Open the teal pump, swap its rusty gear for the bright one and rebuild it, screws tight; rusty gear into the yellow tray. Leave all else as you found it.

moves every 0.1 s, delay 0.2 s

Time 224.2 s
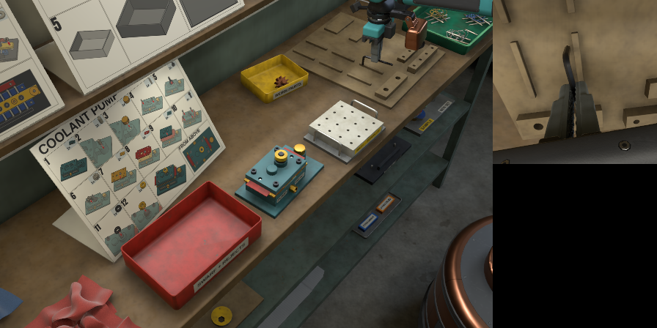C546 R600727576508600495557500582004

hold
hold
R500499498
hold
R500499498
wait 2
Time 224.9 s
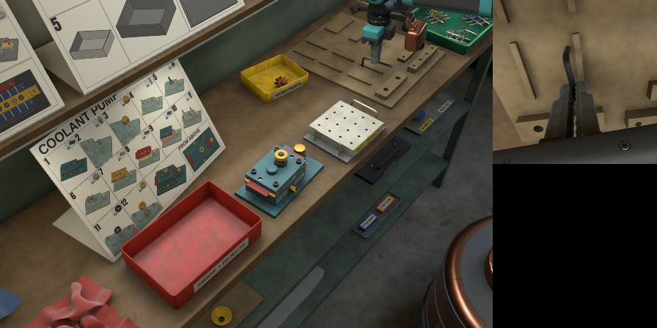C546 R600727575508600495557500582004

R500501499499500499509
R501503500498500499500
R502504501
R503503503499500499500
R504501504
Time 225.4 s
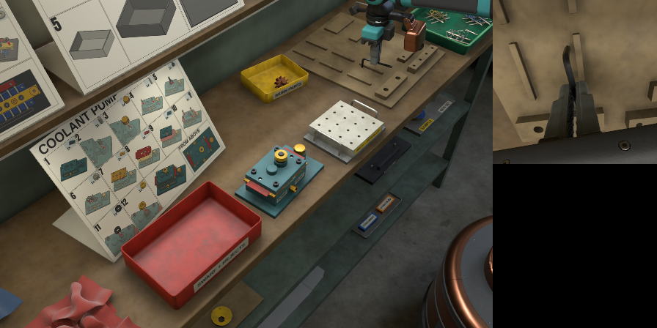C546 R600728576509599493557501582005

R505500505
R506501506500500500509
R506501507
R506502507
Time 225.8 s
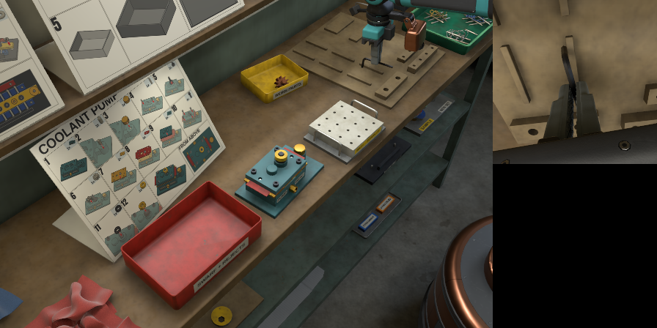C546 R602729578510599493557501582006

R506503507501500500509
R506504506
R505505505
R503505504
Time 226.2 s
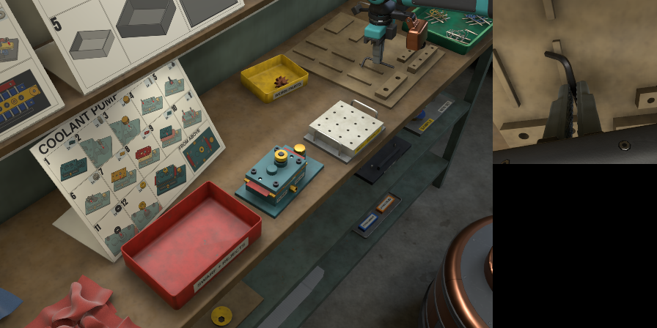C546 R604731580509599493557500582006

R502505502
R502502501
hold
R501493503
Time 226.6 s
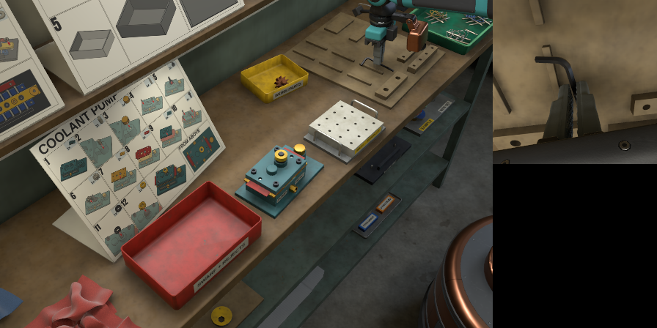C546 R605733582509599493557500582006

R501489508
R501489522501501502500
R502493536503503504500
R502497550505504506500
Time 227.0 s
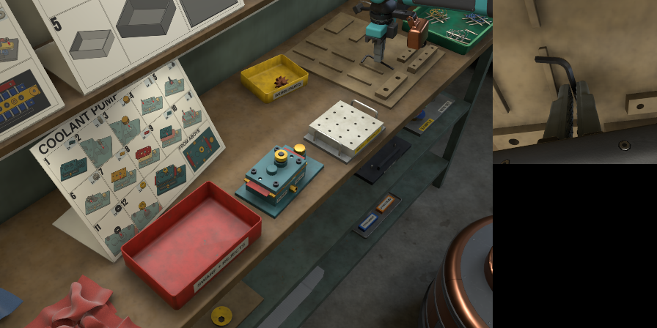C546 R605730585509599493557500582006

R502499557507504508500
R502499562508504509500
R502500562508505509500
R497499562507504507500
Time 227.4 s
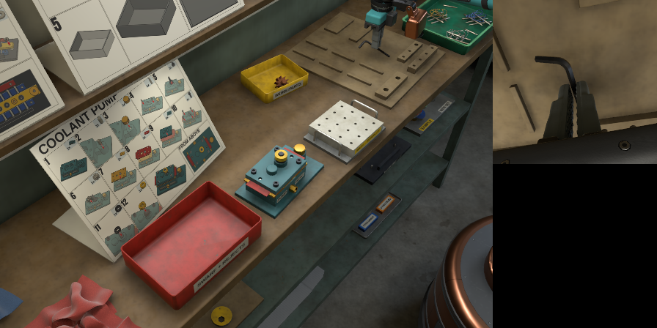C546 R605730605500600499561500580006

R489501559506503506500
R478501553
R470502544
R469502532
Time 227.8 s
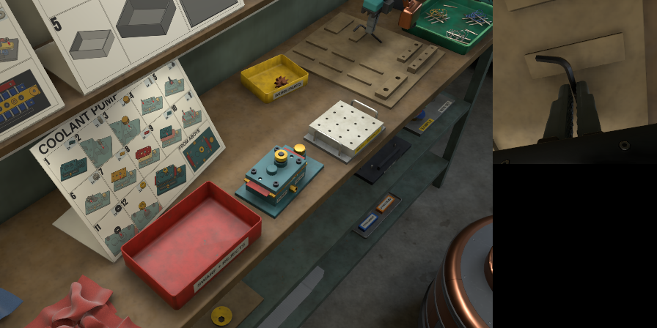C546 R602731626493600506564500577006

R475501521
R486499510
hold
hold
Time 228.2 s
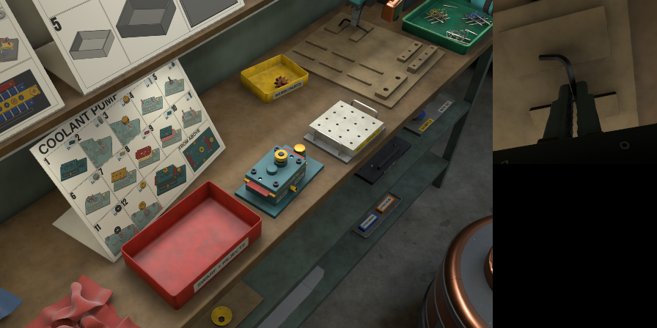C546 R593732636493600507564500577006

hold
R501501499498500498500
R501503499496500495500
R501505499494500494500
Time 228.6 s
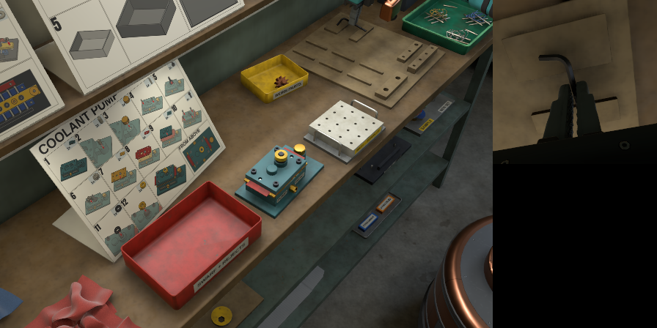C546 R593732636493600506564500577006

R500506499495500494500
R501505499
R500503499499500498500
R501502499500500500509
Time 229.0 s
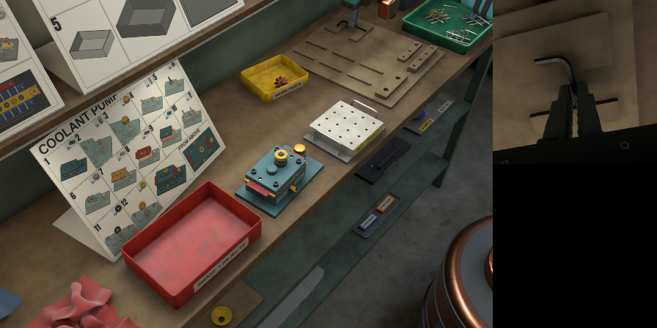C546 R593734636500600500564500577007

hold
R500501499
R500501499500500500514
R500501499500500500513
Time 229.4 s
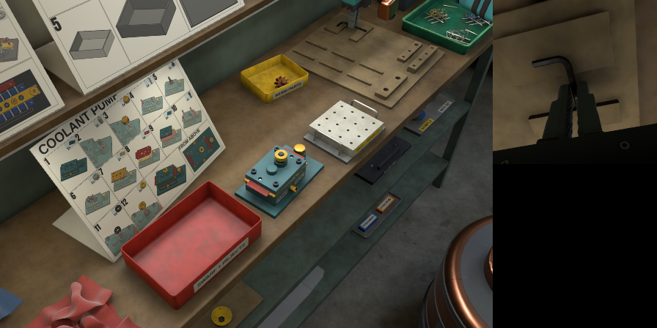C546 R593735636500600500564500577007

hold
hold
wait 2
R502493497
R505489495
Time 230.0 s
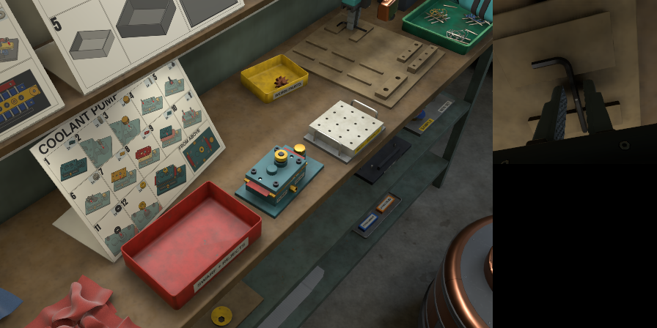C546 R593735636500600500564500577020

R513488489
R522493482
R533496472
R541497464
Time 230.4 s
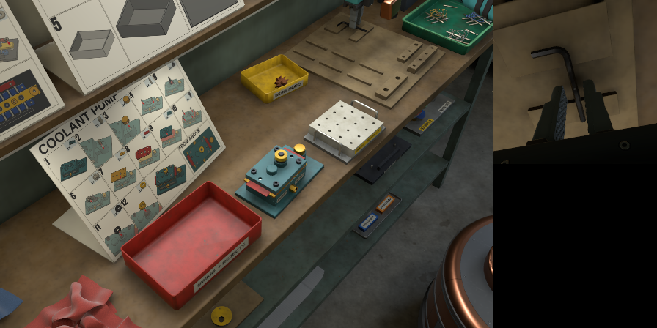C546 R597733633500600500564500577020

R548495459
R551493457
R550486459
R545477462
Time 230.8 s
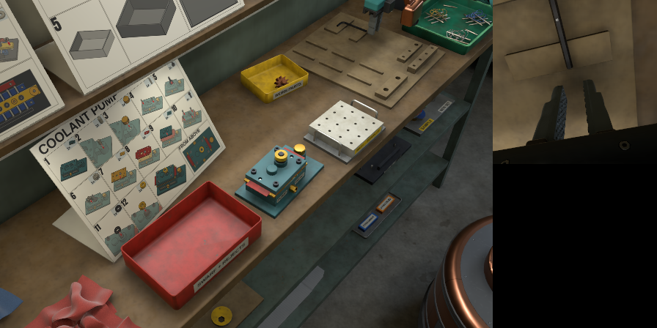C546 R612732620499600500564500577020

R539464466
R535455470499500499540
R529450475499500499540
R524451480500500499540
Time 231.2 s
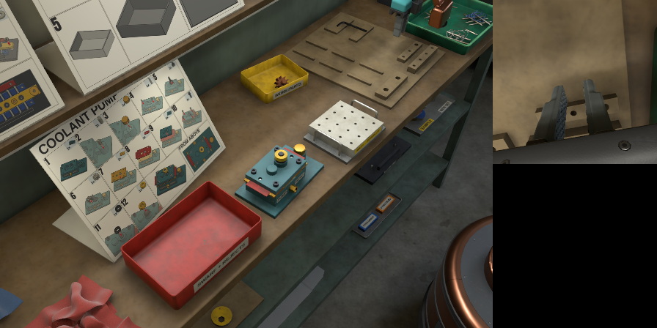C546 R627721608499600500564500577032

R517458485500500500540
R513467488500500500537
R508480493
hold
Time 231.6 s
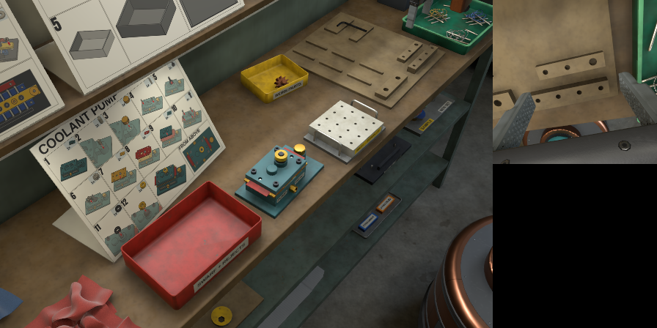C546 R634706602499600500564500577110

hold
R500499499
hold
hold
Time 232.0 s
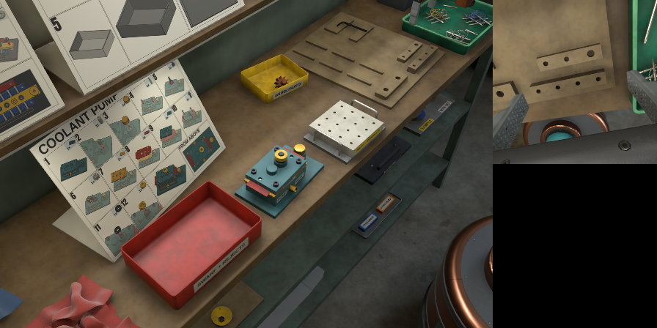C546 R635704601500600500564500577110

hold
hold
hold
hold
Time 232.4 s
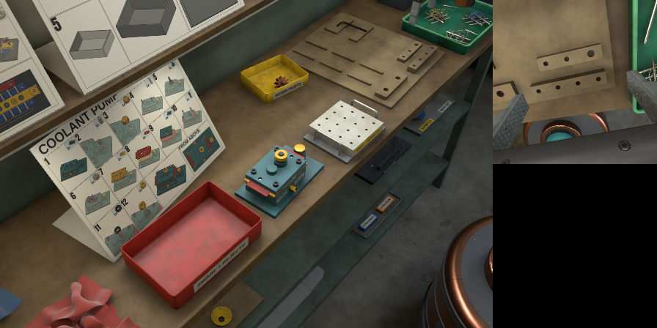C546 R635704601500600500564500577110

hold
hold
hold
hold
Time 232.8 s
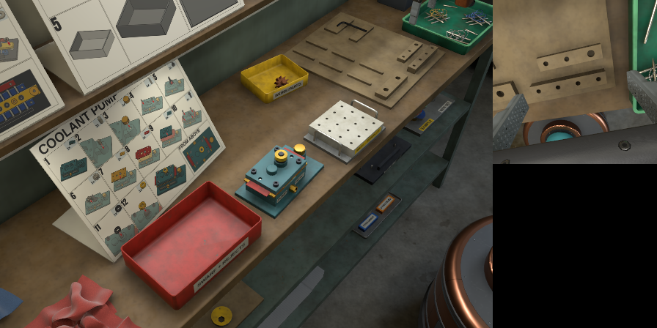C546 R635704601500600500564500577110

done
